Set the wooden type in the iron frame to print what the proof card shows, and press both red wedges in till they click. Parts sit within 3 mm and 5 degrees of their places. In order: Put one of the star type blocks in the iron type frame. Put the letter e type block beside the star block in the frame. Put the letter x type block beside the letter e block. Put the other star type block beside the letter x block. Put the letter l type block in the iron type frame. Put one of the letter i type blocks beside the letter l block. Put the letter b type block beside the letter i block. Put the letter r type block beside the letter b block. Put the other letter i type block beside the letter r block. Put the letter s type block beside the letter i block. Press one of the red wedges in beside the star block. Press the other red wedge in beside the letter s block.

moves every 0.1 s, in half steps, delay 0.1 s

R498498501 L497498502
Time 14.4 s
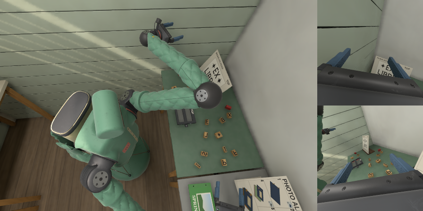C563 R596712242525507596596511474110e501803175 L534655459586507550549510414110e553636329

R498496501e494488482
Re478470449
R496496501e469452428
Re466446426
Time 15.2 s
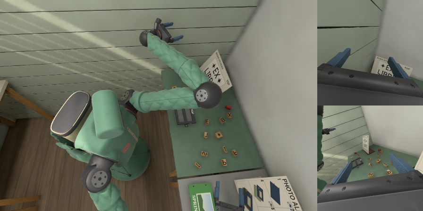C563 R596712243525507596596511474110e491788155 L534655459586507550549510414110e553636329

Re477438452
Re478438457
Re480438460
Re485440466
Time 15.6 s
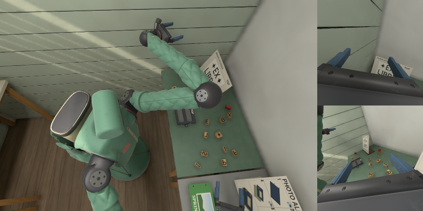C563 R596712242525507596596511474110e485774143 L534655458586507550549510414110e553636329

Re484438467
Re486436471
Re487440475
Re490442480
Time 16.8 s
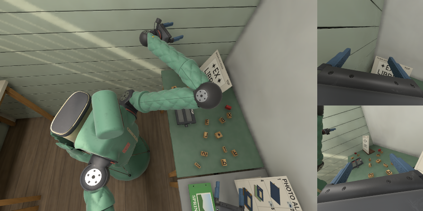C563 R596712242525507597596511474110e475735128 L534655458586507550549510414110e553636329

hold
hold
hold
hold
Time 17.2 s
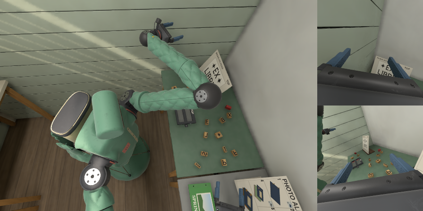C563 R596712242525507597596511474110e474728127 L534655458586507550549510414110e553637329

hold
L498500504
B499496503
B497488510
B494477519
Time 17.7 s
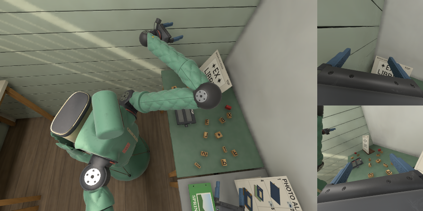C563 R596712243525507597596511475110e474728127 L533655459586507551550510414110e553637328

B491467528
B488458535
B487451540
B486446544
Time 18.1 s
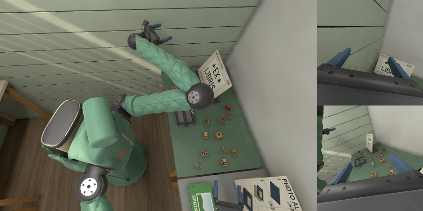C563 R592712245515507599598511485110e484728117 L507655453580507559558510419110e540637326

B486444546
B486445545
B486446544
B487451540
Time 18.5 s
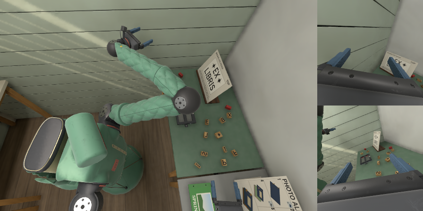C563 R589712247503507600599511496110e494728109 L481655444573507568567510427110e530637322

B489459533
B491469526
B494480517
B498491508
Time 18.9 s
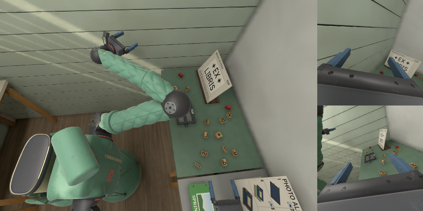C563 R586712248494507600599511505110e505728102 L460654434567507574573511433110e519637318

B499498508
B498501517
B496502530
B494502542
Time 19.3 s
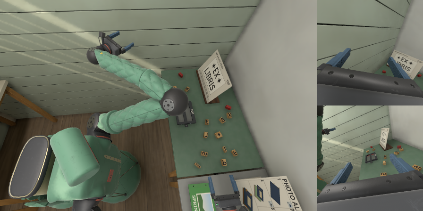C563 R586713255490507599599511509110e510728104 L453655436564507577576511436110e516637320

B493502552
B491503562
B490503570
B490503576
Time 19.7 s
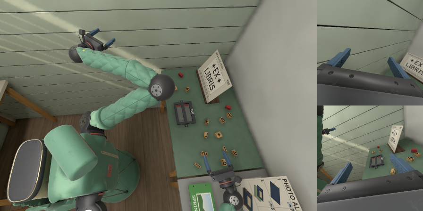C563 R580712290472507596596511527110e534728129 L416655444548507587587510451110e499637342

B489503582
B489503580
B489503579
B489503576
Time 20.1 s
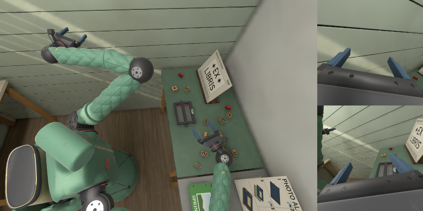C563 R564712333450507587587511549110e558728165 L369655444527507596596510473110e473637364

B490503569
B491502562
B493502552
B494502542
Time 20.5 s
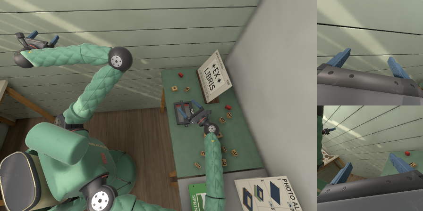C563 R547712359437507577578511562110e567728189 L336655437511507599599510488110e455637374

B496502530
B498501516
hold
hold
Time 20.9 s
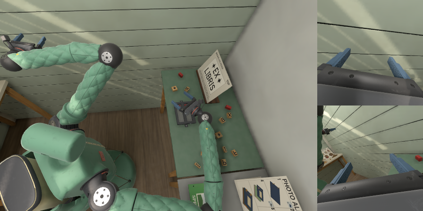C563 R538712371431507573573511568110e571728206 L322655433503507600599510496110e443637380

hold
hold
hold
R521508487496502495460 B500500500
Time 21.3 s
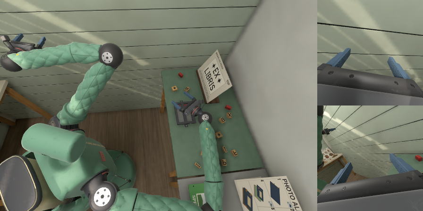C563 R538712371432507573573511568110e571728206 L322655432503507600599510496110e443637380

R549522472493504490460
R571532458489508485460
R582538452487510485460e493484460
R586540452485508483480e492484462
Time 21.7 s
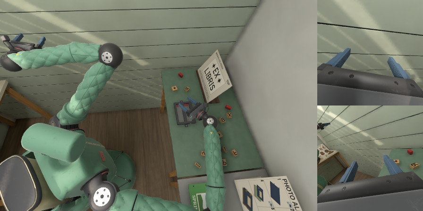C563 R550718364435516575576509564065e570727200 L322655432503507600599510496110e442637380

R588542450485508483500e491484464
R586542452485510483500
R589542452484510485500
R589542452484510485500
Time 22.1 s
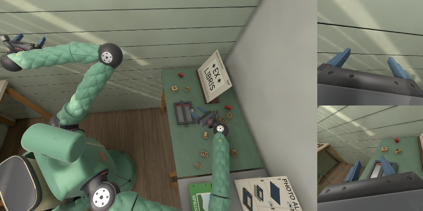C563 R571729352444532576582507557056e567723189 L322655433503507600599510496110e442637380

R586540452484510485500
R588542450484510485500e496492488
R588540450484510485500e497486492
R588542450484510485500
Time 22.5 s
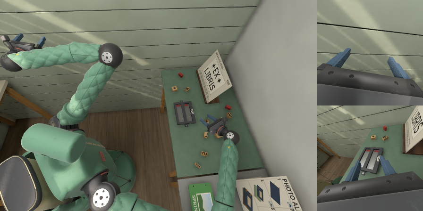C563 R590738342453546575586504551056e566721184 L322655432503507600599510496110e442637380

R588542450482510486500
R589540452482510486500
R589542452482510486500
R584540453482510486500e502496506
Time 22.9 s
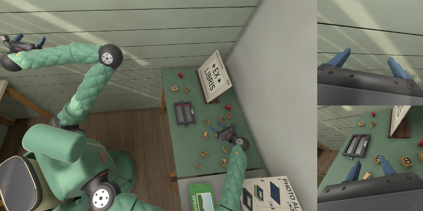C563 R606746333462557572589502545056e565720183 L322655432503507600599510496110e442638380

R575538457483510487500e505492514
R554536468488508491500
R527534483492504496500
R511518495496502498500
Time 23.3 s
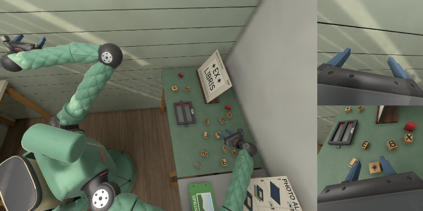C563 R620755325470567568592500540056e565719183 L322655433503507600599510496110e442637380

hold
hold
hold
R497496500
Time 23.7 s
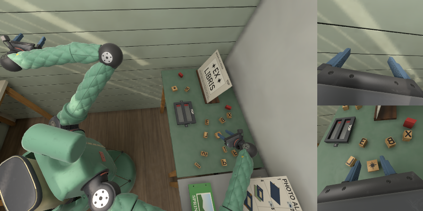C563 R621757325471567568592500539056e565720183 L322655433503507600599510496110e442637380

R497496500
R494494499
hold
hold
hold
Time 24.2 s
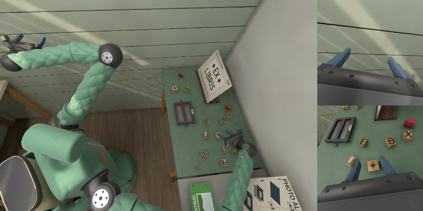C563 R621756324471567568592500539056e565720183 L322655433503507600599510496110e442637380

R495518506
R494542512
R494552512
R496544505
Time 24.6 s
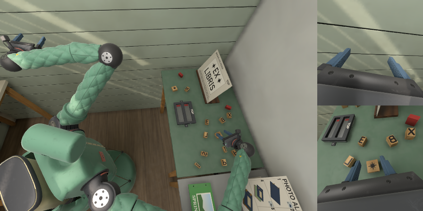C563 R621762326471567568592500539056e565722183 L322655433503507600599510496110e442637380

R496534501
R497526500
R497514500
hold
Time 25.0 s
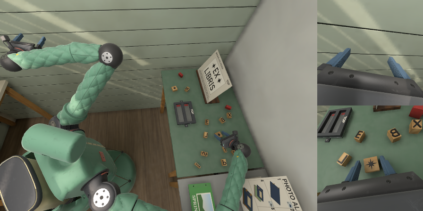C563 R620770326471567568592500539056e566725184 L322655432503507600599510496110e442637380

hold
R496496501500500500460
R497496500500500500460
R497496500500500500460
R497496500500500500460
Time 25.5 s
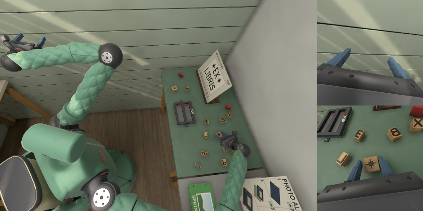C563 R620770326471567568592500539041e566725184 L322655433503507600599510496110e442637380

R497496500500500500490
R498496501500500500490
R497490502500502500490
R494468502e503486510
R488442504
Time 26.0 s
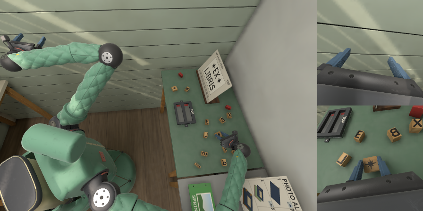C563 R620769327471567568592501539041e566725184 L322655433503507600599510496110e442637380

R467428519500504497500
R442434535502508496500
R424452546502512496500
R415474550500512497500
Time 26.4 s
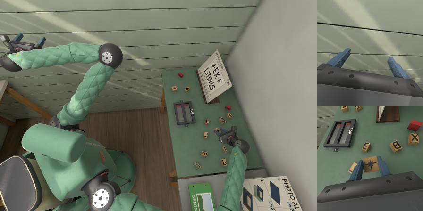C563 R610756333476567570594498534041e565719182 L322655433503507600599510496110e442637380

R411488555502512496500e503482510
R410494556502514496500
R409494555502514496500
R409496552499514496500
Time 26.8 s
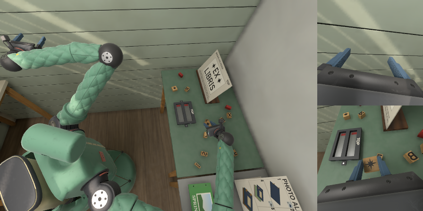C563 R595755343484567572597496525041e565716182 L322655433503507600599510496110e442637380

R409496555501514494500
R409498555502514496500e510470540
R418504550500512497500
R424510546500510497500
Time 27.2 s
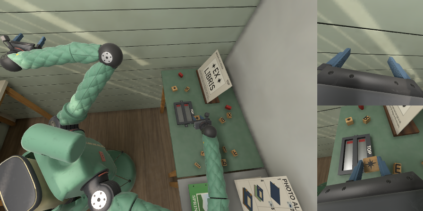C563 R577755354493567574599493515041e566711187 L322655433503507600599510496110e442637380

R448524531500506497500
R474530512
R493520500500502500500
R497506500
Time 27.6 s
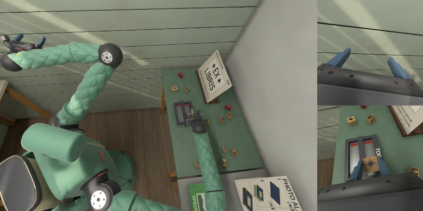C563 R568761360497567574599491512041e567708193 L322655433503507600599510496110e443637380

hold
hold
hold
hold
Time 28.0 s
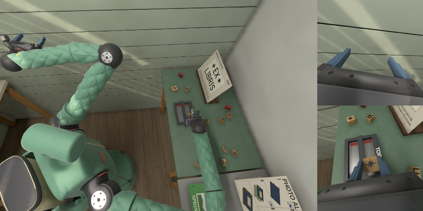C563 R568761360498567574599491511041e568708194 L322655433503507600599510496110e442637380

R499510496
R500520493
R498518494
R496508498e503504510
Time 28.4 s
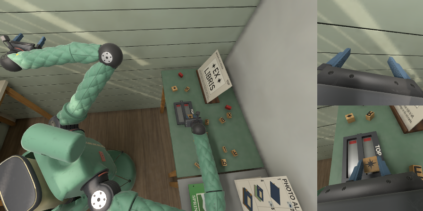C563 R569764359497567574599492511041e568710193 L322655432503507600599510496110e442637380

R496502501e503500510
R493500500500498500500e503502510 L496500501
R496502498499498506500e503506510
R499504498500500510500
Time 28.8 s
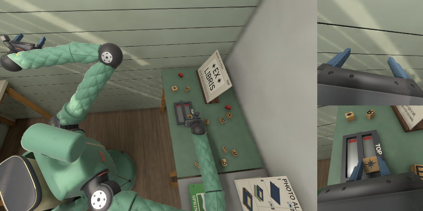C563 R568765359497567574599492512041e568710193 L322655433503507600599510496110e442637380

R499510498498500511500
R499512498498500511500
hold
R496502498
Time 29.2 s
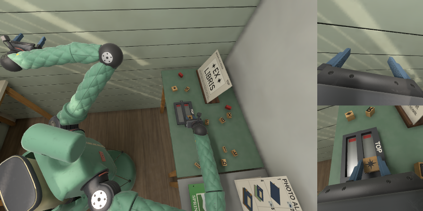C563 R569768358491567573599500512041e568711193 L322655433503507600599510496110e443637380

R496498498
hold
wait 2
R496498501500500500515
hold
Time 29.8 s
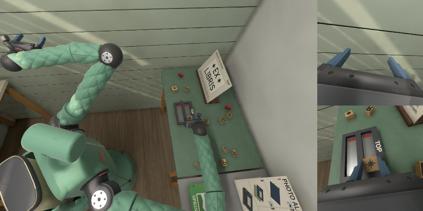C563 R569768358492567574599500512041e568712193 L322655433503507600599510496110e442637380

hold
hold
R500478500500502500500
R502448499500504500500
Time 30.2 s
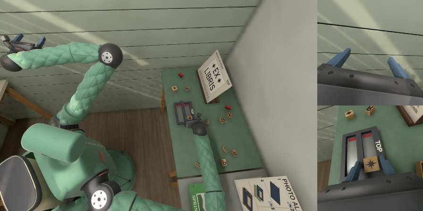C563 R569768358492567574599500512056e568712193 L322655433503507600599510496110e443637380

R506438498500512500500
R513452498500526500500
R520472497499536498500
R522488496499540498500e499476513
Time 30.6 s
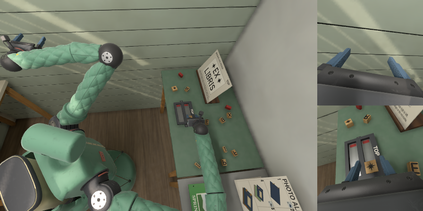C563 R571759358499567574600500502056e567708192 L322655432503507600599510496110e442637380

R522494496500540500500e501484512
R522496496500538500500e503492518
R522498496500538500500e505500521
R522496496500540500500e507502522
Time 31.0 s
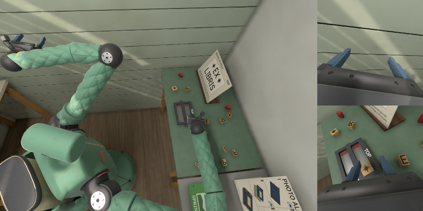C563 R576757357519567571597500474056e567704193 L322655433503507600599510496110e443637380

R522496496500540500500e507500527
R521496495499540498500
R521498495499540498500
R521498495500540500500
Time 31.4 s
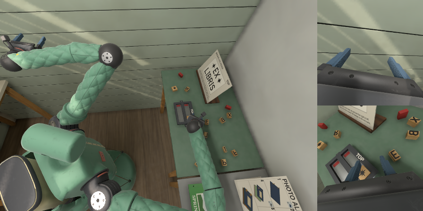C563 R582757356541567561583500445056e568704198 L322655433503507600599510496110e443637380

R522496493500538500500
R521496495499538498500e508492544
R522496496499540498500e508492551
R522496496500540500500e506490552
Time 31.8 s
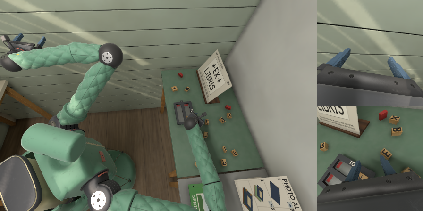C563 R586758355554568550567500426056e569703203 L322655433503507600599510496110e443637380

R521498495500538500500e506498552
R520496493499538498500e506498552
R520496493499540498500e506498555
R521496495500540500500e504496556
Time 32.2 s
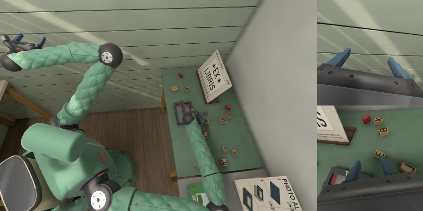C563 R591758354566568532544500410056e570701212 L322655433503507600599510496110e443637380

R521496495500540500500e503494558
R521496495499538498500
R520496493499538498500
R520496493500538500500
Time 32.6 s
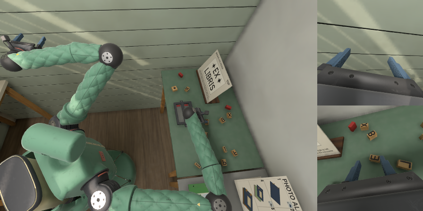C563 R597757352573567512517500401056e570700222 L322655433503507600599510496110e443637380

R520498493500538500500
R518500494500538500500
R515508497500530500500
R509524498500520500500
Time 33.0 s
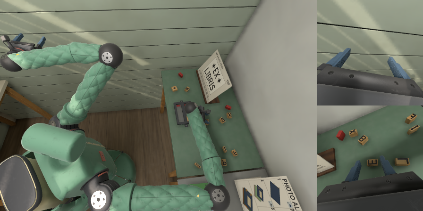C563 R601758351573568492489500401056e571700231 L322655433503507600599510496110e443637380

R502528499e502516526
R499514498499502498500e500506517
hold
hold
